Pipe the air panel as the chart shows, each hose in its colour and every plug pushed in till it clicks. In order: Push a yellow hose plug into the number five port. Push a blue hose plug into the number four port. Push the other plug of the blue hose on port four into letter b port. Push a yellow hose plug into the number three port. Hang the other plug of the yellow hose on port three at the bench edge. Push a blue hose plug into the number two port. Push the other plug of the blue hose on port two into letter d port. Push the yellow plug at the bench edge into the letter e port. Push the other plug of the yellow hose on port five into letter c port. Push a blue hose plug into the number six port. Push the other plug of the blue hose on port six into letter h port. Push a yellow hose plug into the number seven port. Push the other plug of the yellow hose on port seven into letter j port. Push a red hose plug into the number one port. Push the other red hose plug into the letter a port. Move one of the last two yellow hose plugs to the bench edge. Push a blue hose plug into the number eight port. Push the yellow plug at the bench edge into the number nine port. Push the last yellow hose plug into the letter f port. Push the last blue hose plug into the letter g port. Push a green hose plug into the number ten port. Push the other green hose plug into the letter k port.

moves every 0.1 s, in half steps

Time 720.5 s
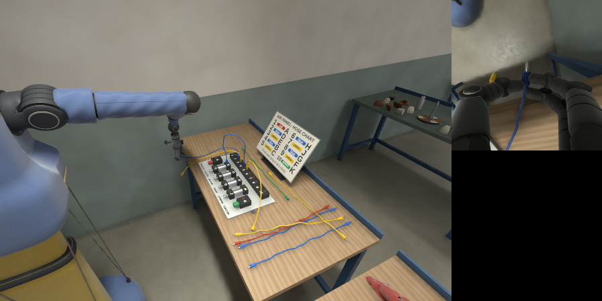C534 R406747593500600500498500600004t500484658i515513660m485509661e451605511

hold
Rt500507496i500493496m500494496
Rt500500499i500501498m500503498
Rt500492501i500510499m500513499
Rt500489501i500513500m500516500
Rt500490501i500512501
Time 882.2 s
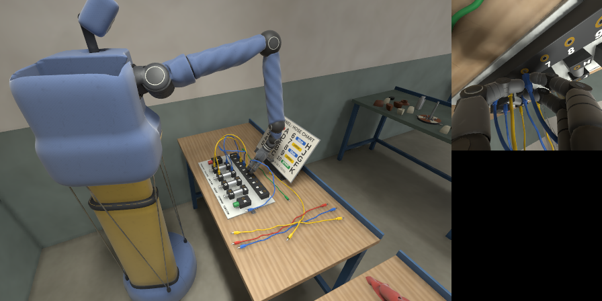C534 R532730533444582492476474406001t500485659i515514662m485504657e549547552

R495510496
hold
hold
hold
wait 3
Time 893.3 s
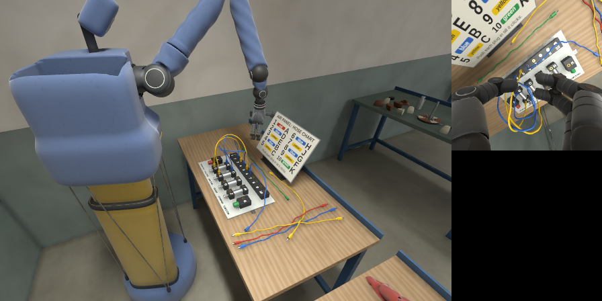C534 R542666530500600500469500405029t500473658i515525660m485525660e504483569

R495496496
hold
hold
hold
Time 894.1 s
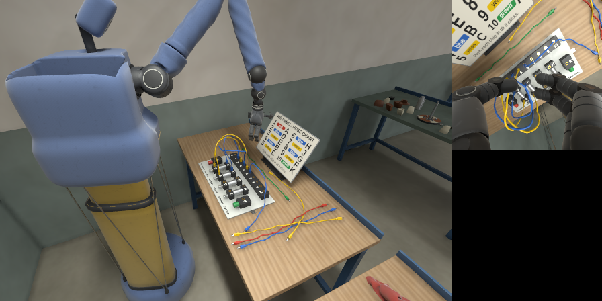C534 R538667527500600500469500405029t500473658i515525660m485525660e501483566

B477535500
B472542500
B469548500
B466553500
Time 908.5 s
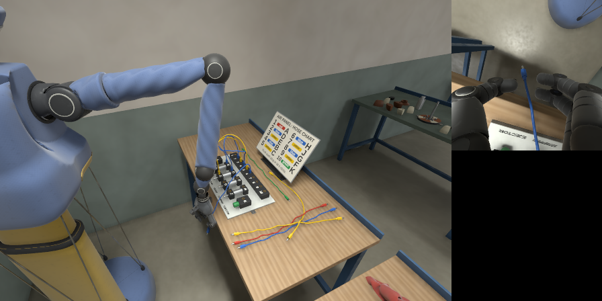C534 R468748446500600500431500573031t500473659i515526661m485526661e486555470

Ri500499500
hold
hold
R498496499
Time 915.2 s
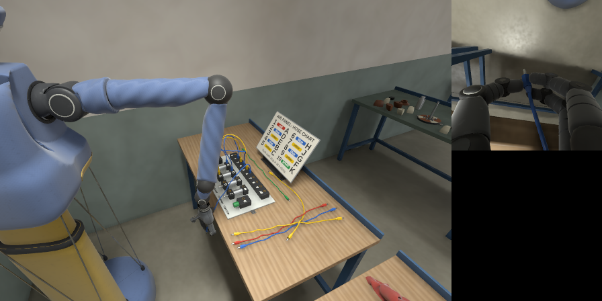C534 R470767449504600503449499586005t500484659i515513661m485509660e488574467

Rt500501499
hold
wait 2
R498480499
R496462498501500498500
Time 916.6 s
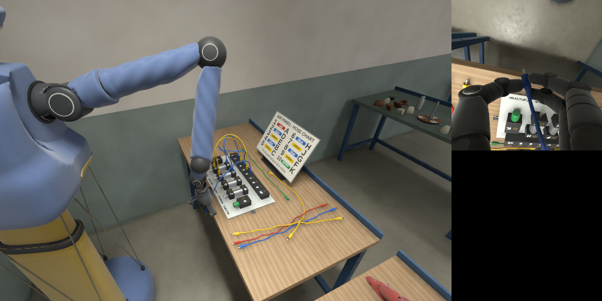C534 R473728453510598515443493582005t500483659i515512661m485509659e482539473

R553422552517490492500
R564438561517490492500
R571456569515490492500
R578468574515492492500t500501499i500497498
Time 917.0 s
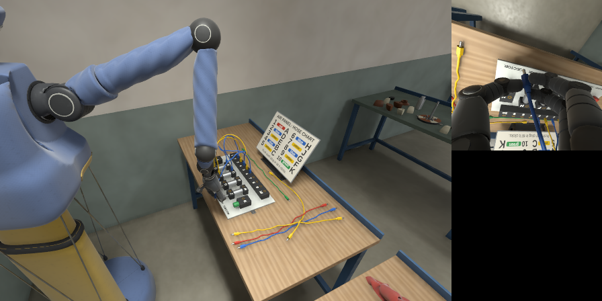C534 R486715465514595526437489576005t500483659i515512661m485509659e478526474

R578480574515492492500
R580486575516492490500
R580492575514492489500t500503499i500496498
R579500577513494491500
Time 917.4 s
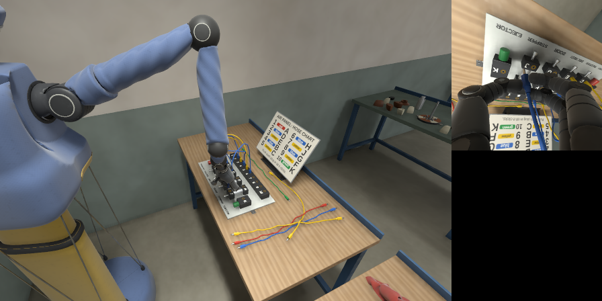C534 R503712481518591536431485571005t500483659i515512660m485509659e477525472

R579510577512494493500m500499500
R576520573511494492500
R562532560508496493500
R544538543505498494500
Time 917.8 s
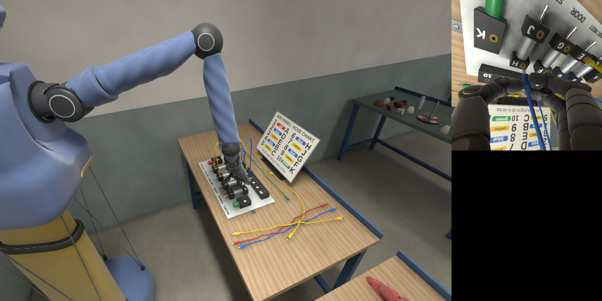C534 R519716497521588543428484567005t500483659i515512661m485508659e480532471

R524538524m500501500
R510530511t500502499
R499516502501500498500i500497498
hold
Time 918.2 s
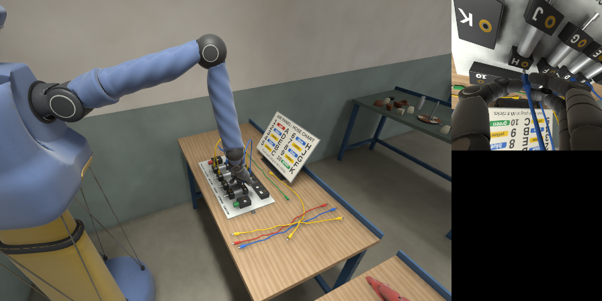C534 R523723501522587545427484567005t500483659i515512661m485509659e483539470

R497498496
Ri500496498
Rm500499500
Rt500503499
hold
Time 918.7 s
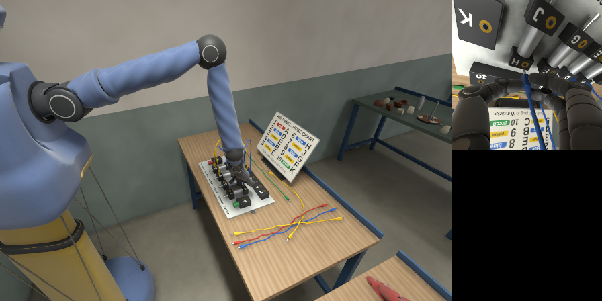C534 R522723501522587545427484567005t500483659i515512661m485508659e483539470

hold
Rt500502499
Rm500501500
Rt500501499i500497498
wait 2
R497504501504500500500t500503499i500496498m500499500
R497510501509500500500t500504498i500495498m500499499
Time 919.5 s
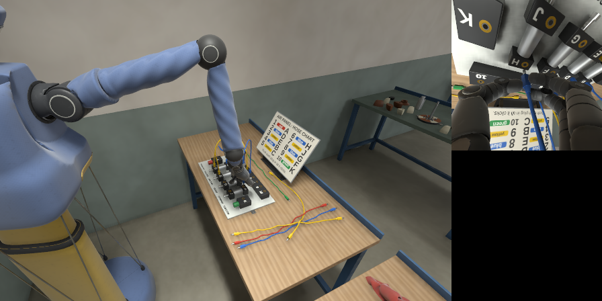C534 R523723501522586546427483567005t500483659i515512660m485509659e483540470

R496514503511500501500
R498512504509500500500
hold
R498500499503500499500
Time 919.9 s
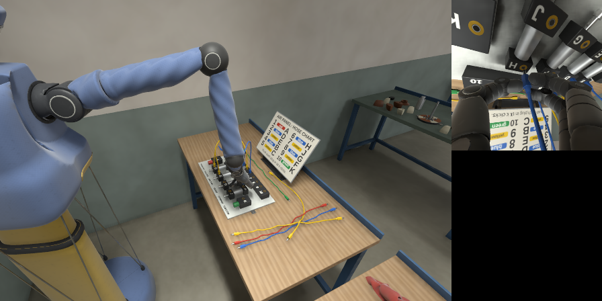C534 R522727502522584550427479566005t500483659i515512661m485508659e484545469

hold
hold
Rt500503499
hold
hold
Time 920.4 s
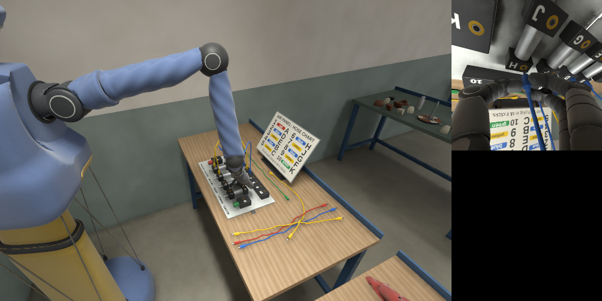C534 R522726502522583551427479565005t500483659i515512661m485508659e485546469

R496502498499500502500i500496498
R496506498497500505500m500500501
R497506501t500502499
R501504503m500501501
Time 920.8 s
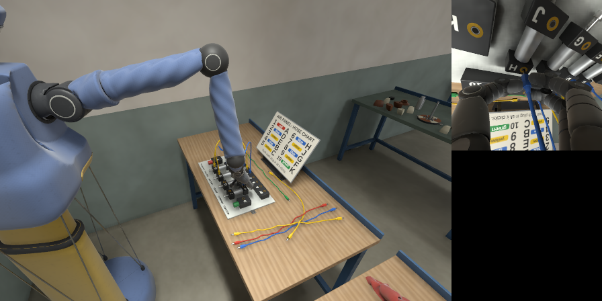C534 R522728502520584550428478566005t500483659i515512661m485508659e485546469

R499504502
R499504502t500501499i500497498
R497504501
R498502499
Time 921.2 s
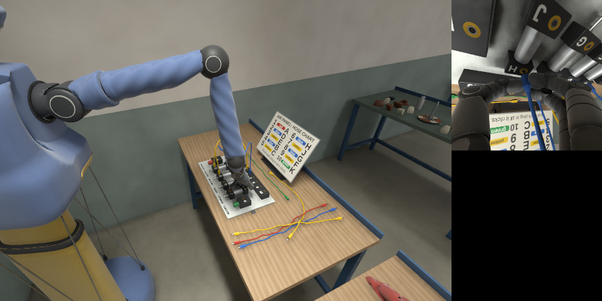C534 R523729502520584550428478566006t500482659i515512660m485509660e485548469

Rt500502499
Rt500503498i500496498m500499499
Rt500504498
Ri500495498
Rm500499500
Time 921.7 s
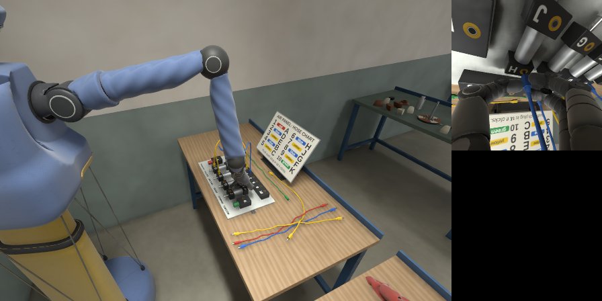C534 R523730502520584550428478566005t500483659i515512660m485508659e485548469

Rt500505498
hold
Rt500504498
Ri500495498
Rt500503499i500496498
Rt500502499m500501500
Rt500503499
R498498499t500506497i500493497m500498499
Rt500510495i500490495m500494497
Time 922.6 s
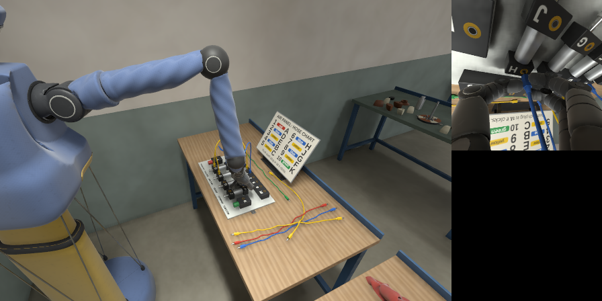C534 R523730502520584550428478566005t500483659i515512661m485508659e485548469

Rt500511493i500489494m500493496
Rt500510494m500496498
Rt500509495i500489495m500499500
Rm500502502
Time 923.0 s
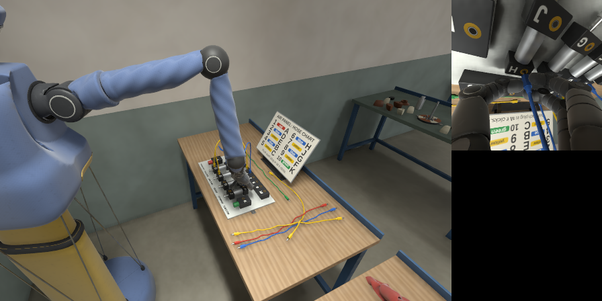C534 R523730502520585550428478566002t500483659i515512661m485504657e485548469

R497502501
R497506501i500489494m500501501
R498510499t500510494i500488493m500499500
R498510499t500511494i500487493
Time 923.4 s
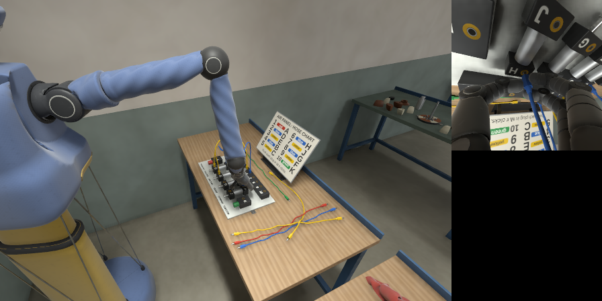C534 R523731502520585550428478566002t500484659i515513661m485504658e485549469

Ri500486493
R497502501
hold
hold
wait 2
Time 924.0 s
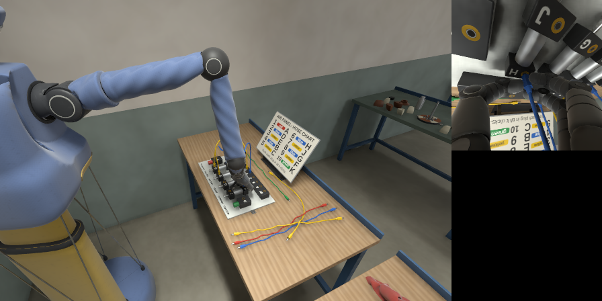C534 R523731502520585550428478566002t500484659i515513661m485504658e485550469

hold
R498500499t500506497i500493496
R498498499t500500501i500499500
Rt500498500i500501500m500502500
R498496499t500497500i500503500m500503500
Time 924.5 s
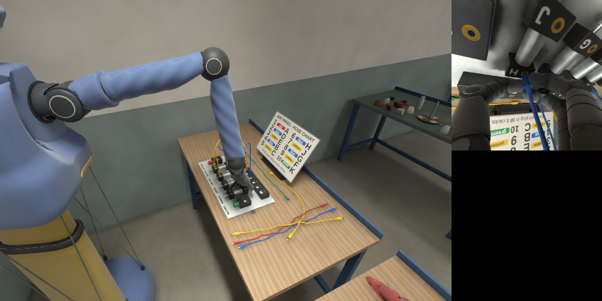C534 R523731502520585550428478566003t500483659i515513661m485504658e485550469

R498490499502498505500t500496499i500504500m500505500
R499480502504496511500t500495499i500506499m500512501
R501474503507496514500t500498500i500504500m500511502
R500476500507496512500i500502499
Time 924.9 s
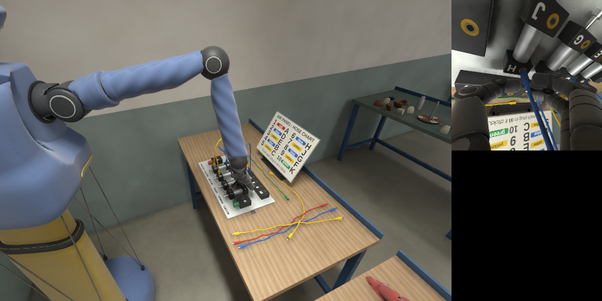C534 R523729503513584552428472564016t500478658i515519661m485514658e485548469

Rt500501500m500504501
R498494499503498504500t500501500m500502501
Rt500501500
R498496499500500500500
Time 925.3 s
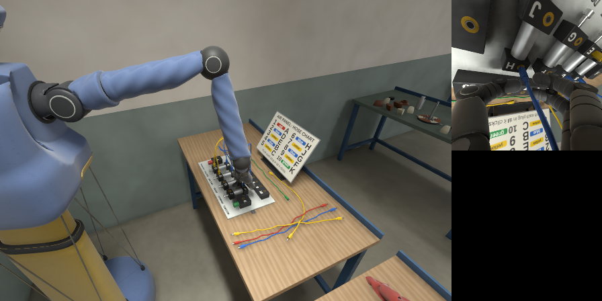C534 R523727503509584554428468562017t500479659i515519660m485518660e485549468

hold
hold
hold
hold
Rt500505500i500495500m500495500
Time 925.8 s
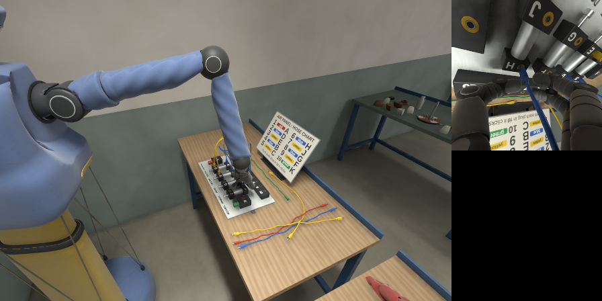C534 R523727503510584554428468562016t500480659i515519660m485518660e485548468

hold
Rt500505500i500495500m500495500
Rt500504500i500495500m500495500
Rt500504500i500495500m500495500
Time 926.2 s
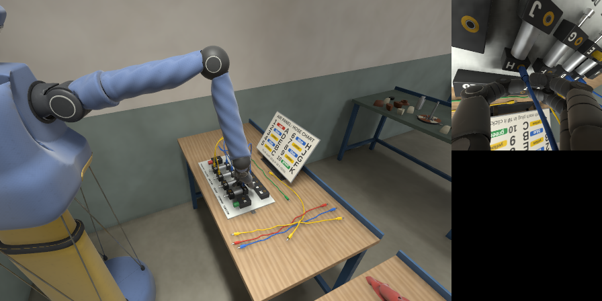C534 R523727503510584554428468562004t500486659i515512660m485511660e485548468

Rt500501500i500495500m500495500
Rt500499499i500501500m500495500
Rm500495500
Ri500501500m500495500
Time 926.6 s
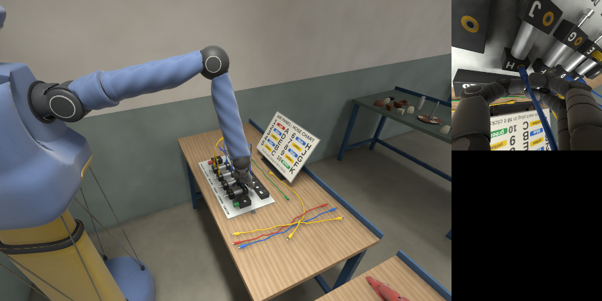C534 R523727503510584554428468562001t500485658i515512660m485505660e485548468

Rt500508496i500493497m500496497
Rt500515491i500487493m500491493
Rt500519488i500484491m500488491
Rt500518488i500482490m500488492
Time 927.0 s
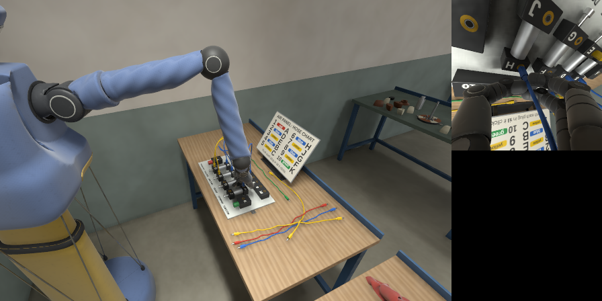C534 R523727503510584554428468562000t500491656i515511660m485500656e485548468

Rt500518488i500481489m500489493
Rm500489493
Ri500480489
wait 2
R500500496t500518488m500489493
R503504493
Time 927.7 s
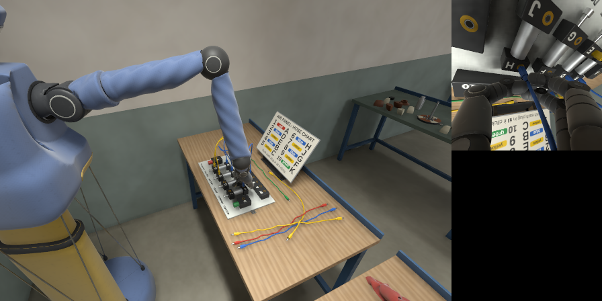C534 R523727503509584554428468562000t500491656i515511660m485500657e485548468

R503510493
R505518494i500479488m500488492
R504524495
R502528496
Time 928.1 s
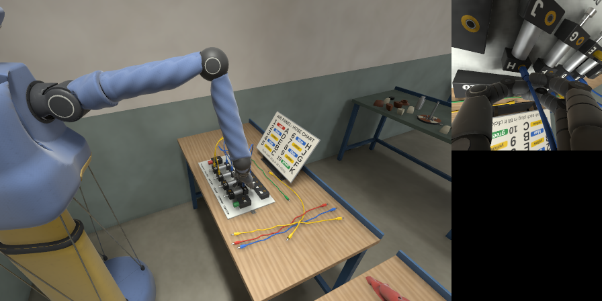C534 R523728503509584554429468562000t500493656i515513660m485500657e486550468

R501528498
hold
hold
hold
hold
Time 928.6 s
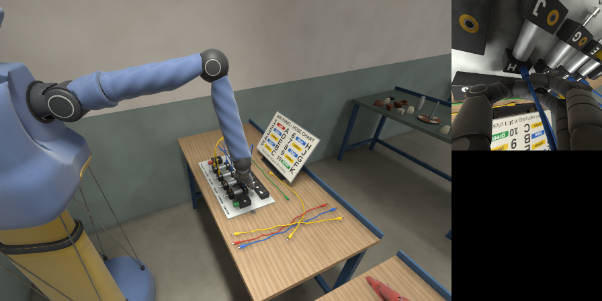C534 R524729503509584554429468562000t500493655i515513659m485500657e486551468

R498518495
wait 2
R497506496
R498496499
R498492499
R498490499
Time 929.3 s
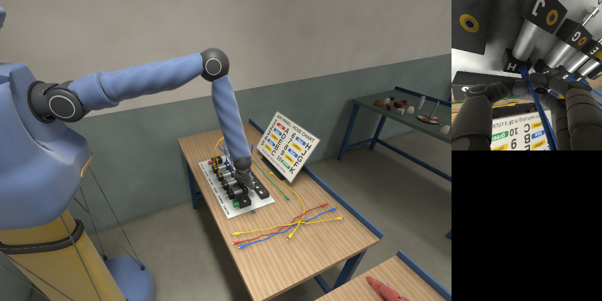C534 R524729503509584553429468562000t500493656i515512660m485500657e486550468

hold
R499494497
R499500497t500517487
R500506500
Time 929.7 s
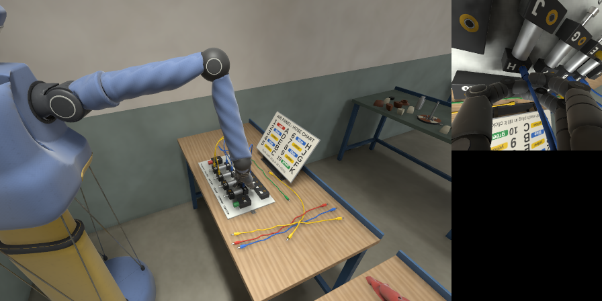C534 R524728503509584554429468562000t500493657i515512661m485500657e486550468

R500508500i500478488
hold
hold
hold
hold
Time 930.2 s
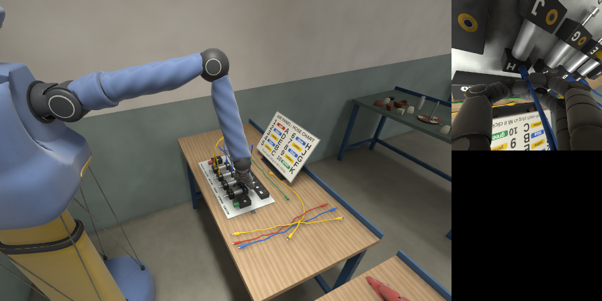C534 R524729503509584554429468562000t500493656i515512660m485500657e486551468

hold
Rt500514490i500481490m500491494
Rt500501497i500493495m500504499
R499506497t500487501i500508499m500519502
Rt500481503i500513500
Rt500480505i500514502m500520504
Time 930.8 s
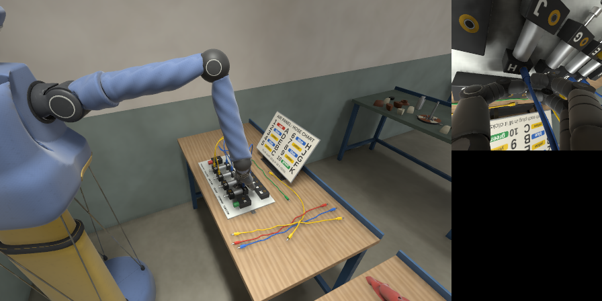C534 R524730503509584554429468562011t500482657i515518659m485514658e486551468

Rt500490502m500511502
Rt500498500i500503500
hold
Ri500499500
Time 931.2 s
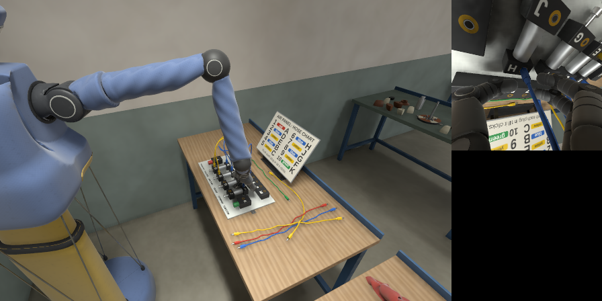C534 R524730503510584554428468562030t500473659i515526660m485524660e486551468

hold
hold
hold
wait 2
R494490495
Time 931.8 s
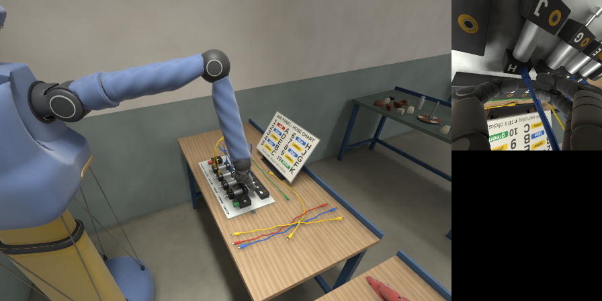C534 R524730503510584554428468562029t500473659i515525660m485524660e486551468

R485480489
R478462481
R473444474
R469424472497500501500
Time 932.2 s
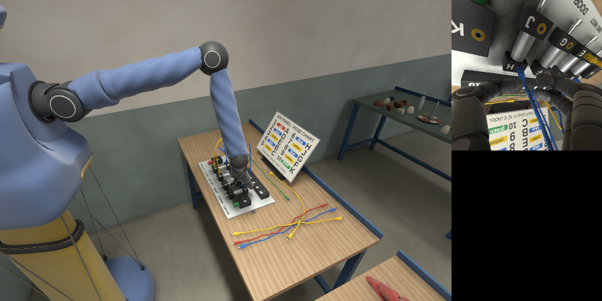C534 R519721499510584554428469562029t500473659i515525660m485524660e484544469

R472404476492500503500
R478394481482500505500
R485392489471500506500
R493392497461498508500e435378558
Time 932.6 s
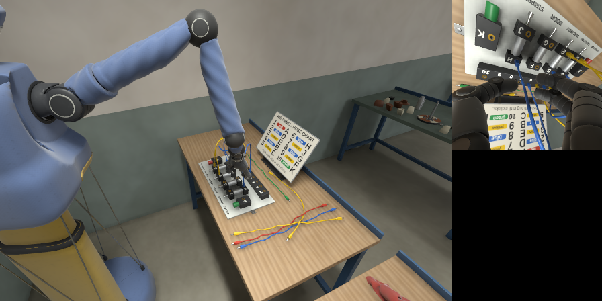C534 R516703495509590544429475566029t500473659i515525660m485525660e476521473

R496392503456498508500e429388575
R497394505455500510500e425404584
R499394506456500510500e425422589
R502400505461500508500e430442582
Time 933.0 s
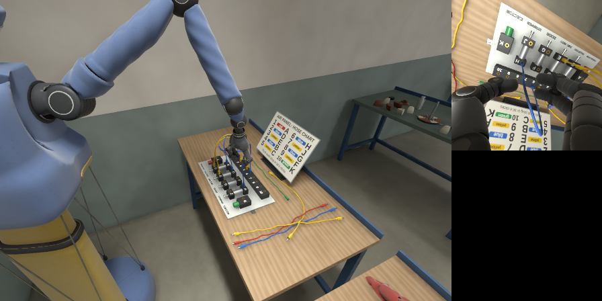C534 R515680495503599512430493571029t500473659i515525660m485525660e459498488

R503412504471500506500e445458565
R502432501482500505500e463474542
R502448501490500502500
R501468498
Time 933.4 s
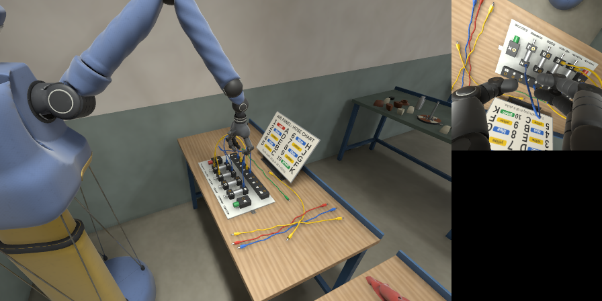C534 R516667496501600500430500571029t500473659i515525660m485525660e448489498

R499484497499500502500
R497494496
hold
hold
hold
